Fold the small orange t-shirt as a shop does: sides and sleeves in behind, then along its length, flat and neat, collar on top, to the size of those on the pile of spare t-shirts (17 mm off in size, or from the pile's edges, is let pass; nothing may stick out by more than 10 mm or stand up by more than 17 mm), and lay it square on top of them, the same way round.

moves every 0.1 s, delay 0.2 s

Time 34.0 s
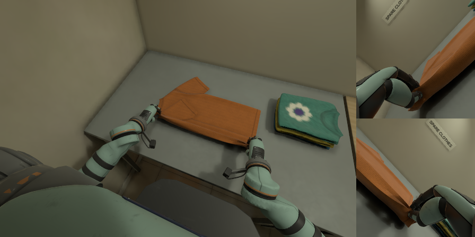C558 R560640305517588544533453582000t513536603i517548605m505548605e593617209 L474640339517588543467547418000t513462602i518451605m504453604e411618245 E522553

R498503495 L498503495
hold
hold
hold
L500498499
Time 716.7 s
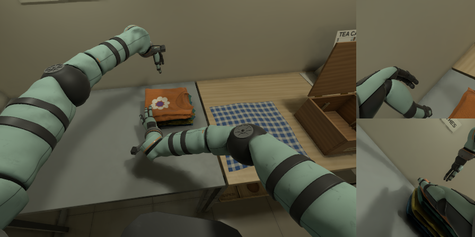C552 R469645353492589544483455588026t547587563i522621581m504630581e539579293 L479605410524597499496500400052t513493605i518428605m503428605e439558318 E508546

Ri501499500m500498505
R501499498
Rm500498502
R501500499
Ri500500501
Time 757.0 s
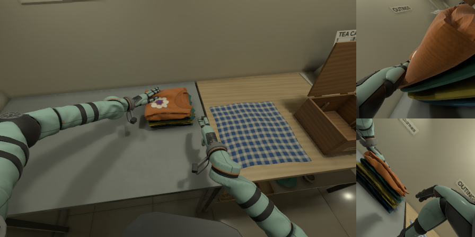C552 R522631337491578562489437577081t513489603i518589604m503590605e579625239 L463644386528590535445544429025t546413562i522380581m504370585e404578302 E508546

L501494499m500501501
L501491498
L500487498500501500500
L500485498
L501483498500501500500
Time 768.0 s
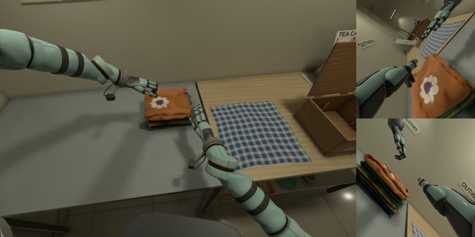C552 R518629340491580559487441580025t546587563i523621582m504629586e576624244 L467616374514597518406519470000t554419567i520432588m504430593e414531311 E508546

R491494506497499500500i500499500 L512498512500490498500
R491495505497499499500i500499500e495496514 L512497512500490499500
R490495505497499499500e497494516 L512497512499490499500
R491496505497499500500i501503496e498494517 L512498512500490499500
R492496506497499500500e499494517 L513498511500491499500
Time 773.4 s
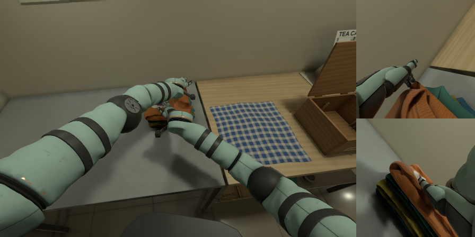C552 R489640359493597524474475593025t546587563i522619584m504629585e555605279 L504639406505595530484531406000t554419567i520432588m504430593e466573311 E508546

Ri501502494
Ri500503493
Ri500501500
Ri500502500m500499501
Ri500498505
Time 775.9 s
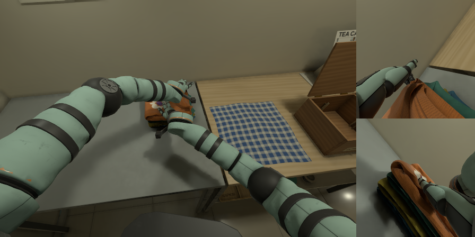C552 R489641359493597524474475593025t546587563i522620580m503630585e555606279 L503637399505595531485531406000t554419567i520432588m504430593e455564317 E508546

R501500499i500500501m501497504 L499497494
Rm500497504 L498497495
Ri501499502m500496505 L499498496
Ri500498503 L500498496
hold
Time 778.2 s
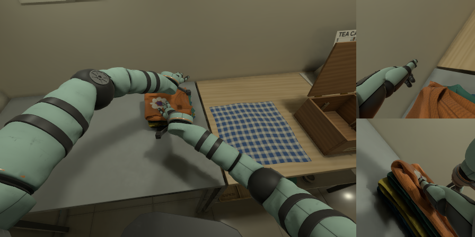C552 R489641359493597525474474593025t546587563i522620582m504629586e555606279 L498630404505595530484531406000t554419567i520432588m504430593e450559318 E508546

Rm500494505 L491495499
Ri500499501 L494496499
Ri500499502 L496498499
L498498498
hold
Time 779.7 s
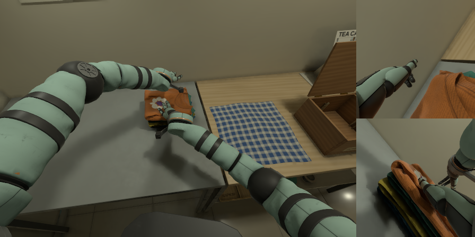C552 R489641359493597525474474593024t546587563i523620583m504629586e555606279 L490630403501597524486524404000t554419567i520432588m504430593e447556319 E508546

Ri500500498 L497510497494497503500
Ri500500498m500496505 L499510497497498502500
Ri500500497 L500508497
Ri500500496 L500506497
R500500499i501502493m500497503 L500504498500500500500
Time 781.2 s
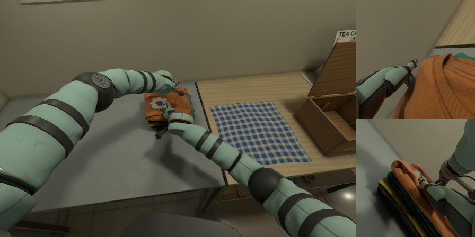C552 R489641359493597525474474593025t546587563i523621581m504629585e555606279 L488638401495599515489514402000t554419567i520432588m504430593e451561318 E508546

Ri500500501 L500498493e501495501
L500497493
L501496493
R501501498i499499501 L501496493
Ri499499501 L500496494
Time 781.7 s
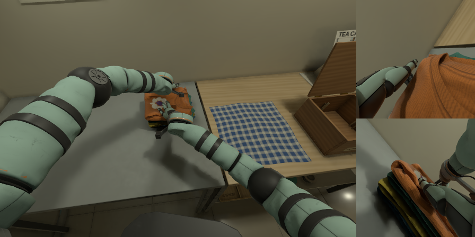C552 R489641359493597525474474593025t546587563i523621581m503629585e555606279 L488637399495599515489514402000t554419567i520432588m504430593e450557318 E508546

R500500499 L500495494
L501495494
Rm501495506 L501496494
Ri500499501 L501496494
L501497495
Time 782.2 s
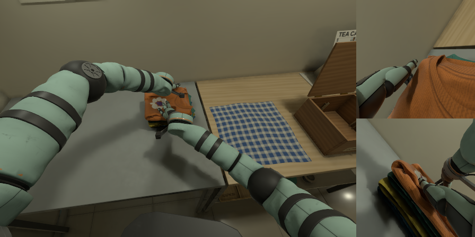C552 R489641359493597525474474593025t546587563i522621581m503629585e555606279 L488636396495599515489514402000t554419567i520432588m504430593e448554319 E508546

R501501499 L500498496
Ri500499501 L500498497
L500498497
hold
hold
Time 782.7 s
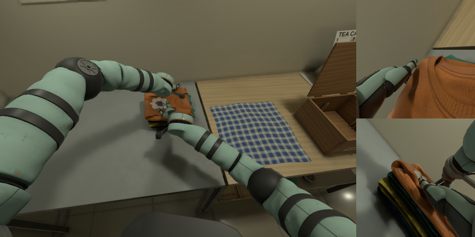C552 R489642359493597525474474593025t546587563i522621581m504629585e555606279 L488635395495599515489514402000t554419567i520432588m504430593e447553319 E508546

hold
L501497501
L501496503500501501500
L500495505
Ri500498501 L499494506
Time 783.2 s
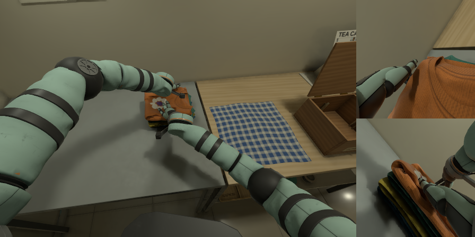C552 R489642359493597525474474593025t546587563i522621581m504629585e555606279 L488635396494599515489514402000t554419567i520432588m504430593e448553319 E508546

L498491508
L496488508
Rm500494506 L494490506500500500500
Ri500498502 L492494503
L490497501
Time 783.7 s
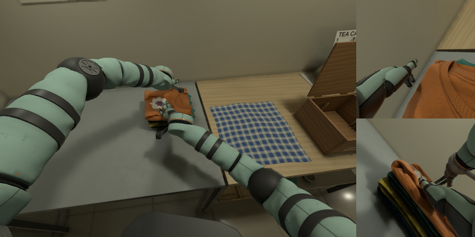C552 R489642359493597525474474593025t546587563i522620581m504629586e555606279 L487631400494599514488514402000t554419567i520432588m504430593e448553319 E508546

Ri500498503 L488498500
L486498499
Ri500499502 L485499499
Ri500500501 L484499499e492497500
L484499498e492496500
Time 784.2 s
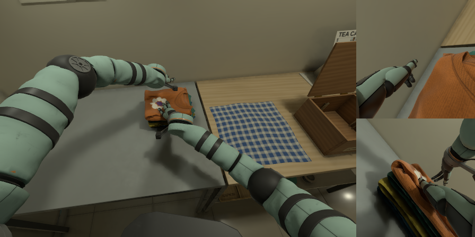C552 R489641359493597525474474593024t546587563i522620582m504629586e555606279 L480631401494599515488514402000t554419567i520432588m504430593e443552319 E508546

Rm500494505 L485499498
L486500497
L486503496
Ri500499500m499495506 L487505496
Rm499494507 L491507496
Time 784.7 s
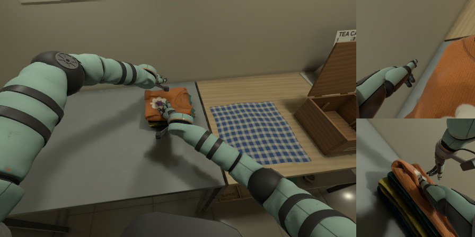C552 R489641359493597525474474593025t546587563i522620582m504628585e555606279 L471632400494599515488514402000t554419567i520432588m504430593e437550319 E508546

L496508496
Rm500494506 L499508497
Ri500500501 L501507498
L501505498
L500503498
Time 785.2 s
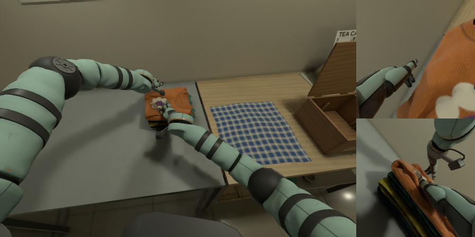C552 R489641359493597525474474593025t546587563i522621581m504629585e555606279 L469636399494599514488514402000t554419567i520432588m504430593e436554318 E508546

hold
Ri500499501
Rm500495507
hold
hold
Ri500499501m500495506
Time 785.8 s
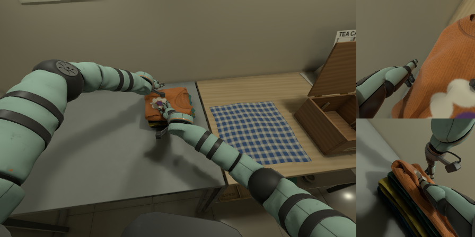C552 R489641359493597525474474593025t546587563i522621581m504629585e555606279 L469638399494599514488514402000t554419567i520432588m504430593e436554318 E508546

Rm500496504 L501499498
L501499496
L501499495
Rm500496504 L501499495500499499500
R500502499m500497503 L501498494
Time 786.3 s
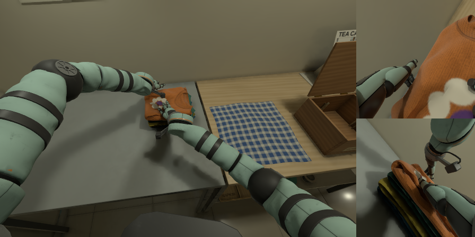C552 R489641359493596525474474593025t546587563i522620582m504628587e555606279 L469638398494599515488514402000t554419567i520432588m504430593e435554319 E508546

Rm500497502 L501497494500500500500
Rm500497502 L501497494
R501501499m500497501 L501497494
Ri500499500 L500496494
R500500500m500498500 L501496495
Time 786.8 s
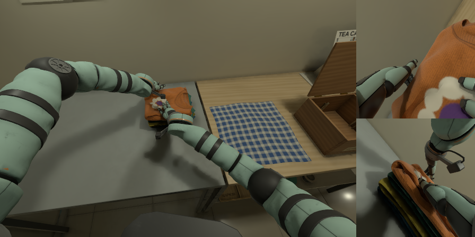C552 R489641359493596526474474593025t546587563i522620582m503629586e555606279 L469637396495599515489514402000t554419567i520432588m504430593e433553318 E508546

Rm500496502 L501495495
L501495494
Ri500499502 L501496494
Ri501500501m501498503 L501497495e502497500
Ri501499502 L501498496
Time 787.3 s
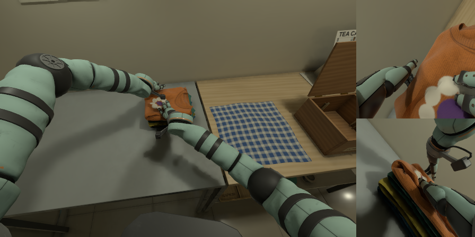C552 R489641359493597524474475593025t546587563i522620581m503628584e555606279 L469636393495599515489514402000t554419567i520432588m504430593e431551318 E508546

Rm501498504 L501498496
Ri500499501m501496505
Rm500495506
Rm500495506
Rm500495506
hold
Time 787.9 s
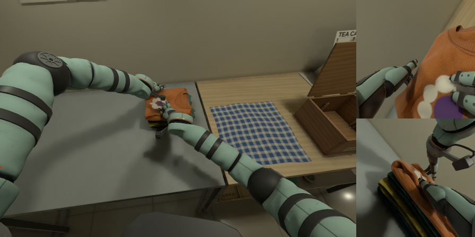C552 R489641359493597525474474593025t546587563i523620581m504628586e555606279 L470635392495599514489514402000t554419567i520432588m504430593e431550318 E508546

Rm501496505
hold
L501498500
Ri500500501 L500497502
L499495504
L499493506
Ri500499500m500496504 L497491507
Ri500501499 L495490507
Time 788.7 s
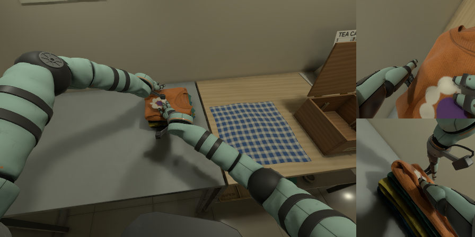C551 R489641359493597525474474593025t546587563i523621581m504629586e555606279 L469634394495599514489514402000t554419567i520432588m504430593e432549318 E508546

L495488508
Ri500501498 L498487507498500499500
Ri500501498 L501487506497500497500
Ri500500499 L504487506497499496500
Ri500499500 L506486506497499496500
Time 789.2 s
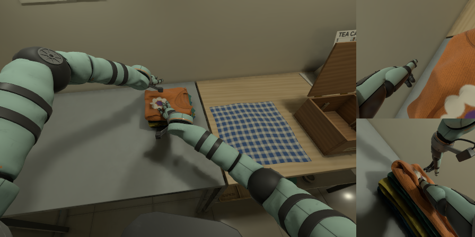C552 R489641359493597525474474593025t546587563i522621581m503629586e555606279 L468629399496599512489512401000t554419567i520432588m504430593e433547318 E508546

Ri500499501 L507486505496499496500
L508486505496499496500
Ri500500501 L508486505496499496500
Rm501497504 L508487504496499496500
L508487503497499496500
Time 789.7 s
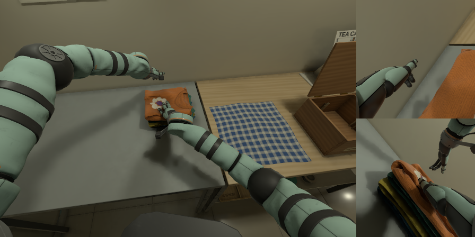C552 R489641359493597525474474593025t546587563i522621580m503629586e555606279 L471622402504600505492506400000t554419567i520432588m504430593e435547319 E508546

L508487503497499496500
Ri500499501m501496504 L507487503496499496500
Rm501497503 L506487503496499496500
L506487503496499495500
Rm501496504 L506488502496499494500
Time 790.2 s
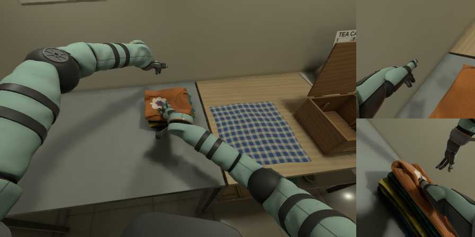C552 R489641359493597525474474593025t546587563i522621581m504629586e555606279 L475616405512599498494499400000t554419567i520432588m504430593e438549319 E508546

L506489501496499494500
L505490500497499496500
Ri500499501 L503492500497499497500
Rm500496504 L503493499498499497500
L502495498499499498500
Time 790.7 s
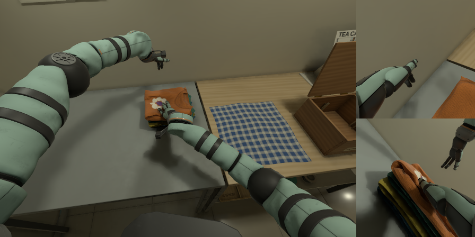C552 R489641359493597525474474593025t546587563i522621581m504629585e555606279 L478610406521597491496492400000t554419567i520432588m504430593e443552319 E508546

L501497498499500499500
hold
hold
hold
hold
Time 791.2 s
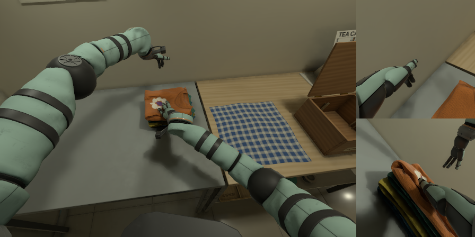C552 R489641359493597525474474593025t546587563i523620581m504629585e555606279 L479609407524596488496489401000t554419567i520432588m504430593e444553319 E508546

hold
L500498497
hold
Rm501496505
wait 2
R501501499 L501498497
L503499496501500500500
L506500496502500501500
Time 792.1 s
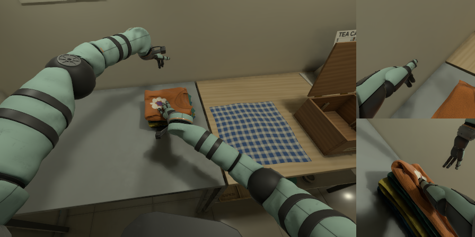C552 R489641359493597525474474593025t546587563i523620581m504629586e555606279 L479609406524596489496489401000t554419567i520432588m504430593e444552319 E508546

R500500499 L510502495503501502500
L514504494504501502500
L517505493505501502500e504494500
L519506492505501502500
Rm500496505 L518507493506501503500
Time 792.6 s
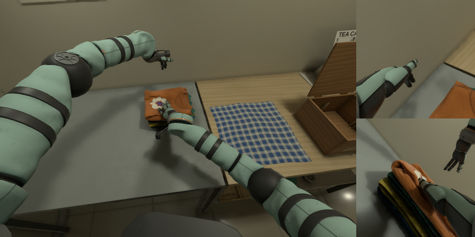C552 R489642359493597525474474593025t546587563i523620581m504629586e555606278 L484611405521598494495494400000t554419567i520432588m504430593e443550319 E508546

L518507493506502503500
L517507493505502503500
Rm500495504 L516507493506501503500
Rm500496503 L515508493506501503500
R501500499m500496503 L514508494506501503500
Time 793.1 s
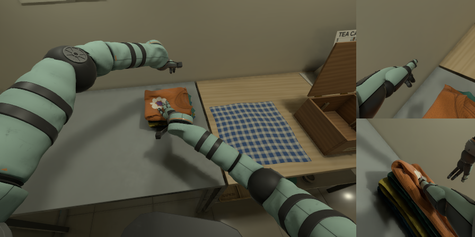C552 R489641359493597525474474593025t546587563i523620581m504629586e555606279 L494616402516599503492505400000t554419567i520432588m504430593e448547319 E508546

Rm500495503 L513508494506501502500
L512509494505502502500
R500500500m500496501 L511509494505501503500
Ri499500501m500497501 L510508494505500502500e509509499
L511508494504500502500
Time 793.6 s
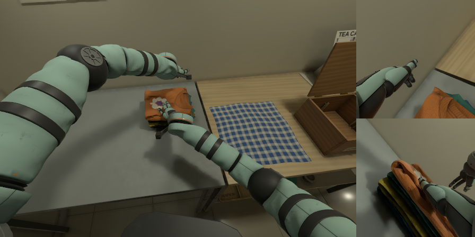C552 R489641359493597525474474593025t546587563i523620581m504628585e555606279 L501622400511598513489515402000t554419567i520432588m504430593e455547318 E508546

Rm500498503 L510509495503501502500
Ri500500499 L509510495503501501500
R500500499i500501499 L507509495503500501500
Rm500496505 L506510495503500502500e505514498
L504509495504500501500e501515500
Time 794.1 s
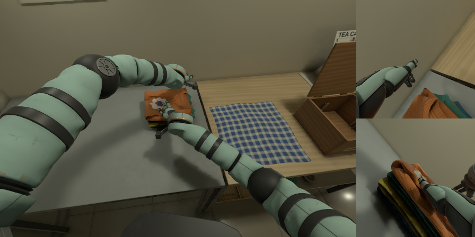C551 R489642359493597524474475593025t546587563i522621582m504629585e555606279 L506628399508598520488521403000t554419567i520432588m504430593e459553317 E508546

Ri500501498 L502508496
Rm500495506 L501508497501500500500
Ri501500499 L501507497
R500499499i501501498m500496505 L500506497
L499505498
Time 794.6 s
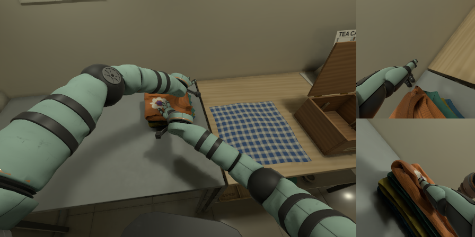C552 R489641359493597525474474593025t546587563i522621581m504628586e555606279 L508633397507597524488524404000t554419567i520432588m504430593e459558317 E508546

Ri501501497 L500504498
Ri501501497
Ri501501497m500497504 L500500498
Ri501501496
hold
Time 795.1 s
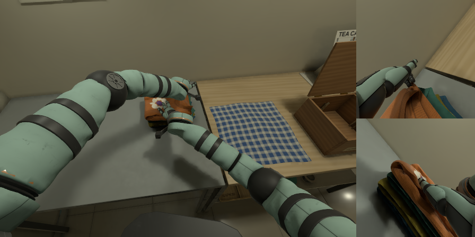C552 R489641359493597525474474593025t546587563i523620582m504628586e555606279 L508635397507597524488524404000t554419567i520432588m504430593e460560316 E508546

R500499499i500502494m499497503
Ri500500501m500498502
Ri499498503
Ri499498504m500497502
R501500499
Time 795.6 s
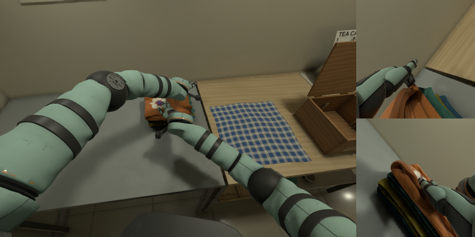C552 R489641359493597525474475593026t546587563i523623578m503629586e555606279 L508636397507597524488525404000t554419567i520432588m504430593e460560316 E508546

Ri500500501
Rm500498503 L499498499
hold
hold
Ri500499501
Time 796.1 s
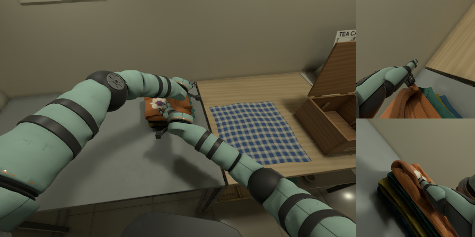C552 R489641359493597524474475593025t546587563i523621581m504629585e555606278 L508636397507597524488525404000t554419567i520432588m504430593e460560316 E508546

R500500500m500497503
R500501500
hold
R500500499 L500500498
L500500498500500501500
L500500497
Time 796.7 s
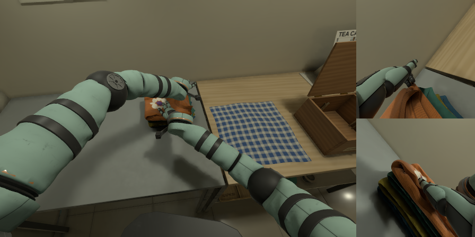C552 R489641359493597525474474593025t546587563i523621581m504629585e555606279 L508636397507597524488525404000t554419567i520432588m504430593e460560316 E508546

hold
L499499496
L500498494
Rm500497504 L500498494
Ri499499501 L500498494
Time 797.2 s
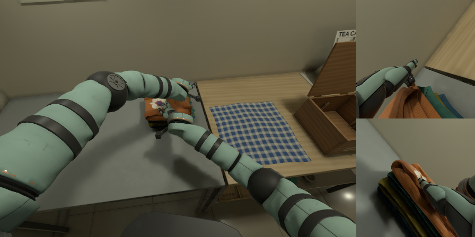C552 R489641359493597525474474593025t546587563i523621581m504629585e555606279 L508636396506597524488525404000t554419567i520432588m504430593e459560317 E508546

L500498494
Rm500496504 L500498495
Ri500499501 L501499495
L501499495
L500498495
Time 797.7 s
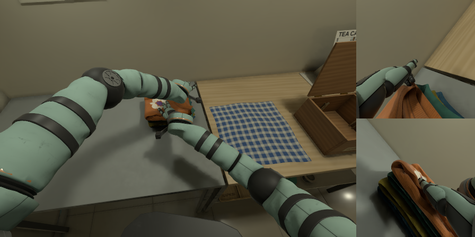C552 R489641359493597525474474593025t546587563i522620581m504629586e555606279 L508636394506597524488524404000t554419567i520432588m504430593e458558317 E508546

L500498495
L500499496
L500499497
L500498497
Ri500500501
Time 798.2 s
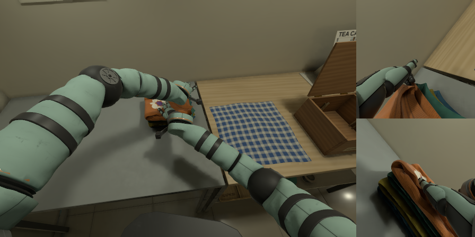C552 R489641359493597525474474593025t546587563i522620581m504629586e555606279 L508636392506597524488524404000t554419567i520432588m504430593e457557317 E508546

hold
Rm500497503
Ri501500500
Ri500501499
hold
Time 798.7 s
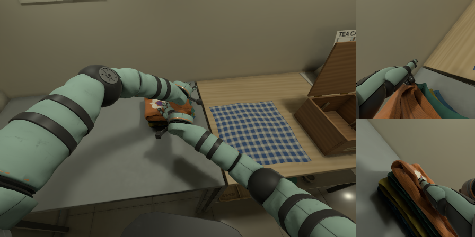C552 R489641359493597525474474593026t546587563i522622580m504629585e555606279 L509636391506597524488524404000t554419567i520432588m504430593e457557317 E508546

hold
L500498499
Rm500496504 L501497499
L502495500
Ri501500500 L502494501
L501492501
L501490502500500499500
Ri500499499 L500489503
Ri500499499 L498488503e502493500
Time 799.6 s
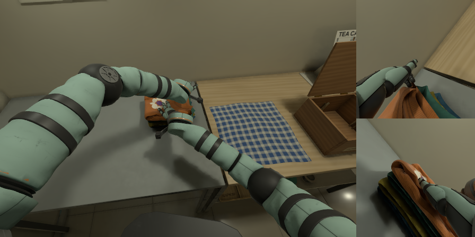C552 R489641359493597525474475593026t546587563i523622580m504629585e555606279 L509633392506597524488524404000t554419567i520432588m504430593e457556317 E508546

Ri500499499m500496505 L497487504
Ri500500498 L497486504
Ri500500497 L496487505498500500500
Ri500501496 L494488506497500499500
Ri500502494 L491488507496499498500
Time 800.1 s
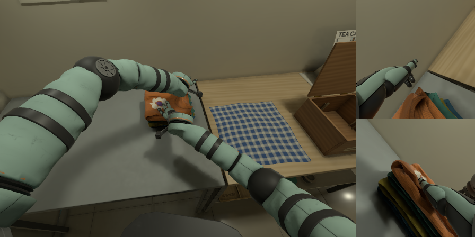C551 R489641359493597525474474593025t546587563i523620582m504629586e555606279 L508627395507597523488524404000t554419567i520432588m504430593e457551318 E508546

Ri500500497 L488487508494499498500
Ri500500502 L486488509493499498500
Ri500499504 L483488510493499497500
L480489510493499497500
L479490510494499498500
